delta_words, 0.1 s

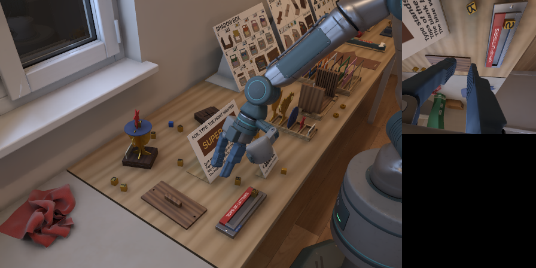R 59 673 720, -38 88 -27, 55 -2 -83, 28. Base. Camera 785, -1 60 80, 100 1 0

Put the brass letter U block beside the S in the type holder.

R left 62 up 9 away 9 tipaway 1 cw 10 B500500500
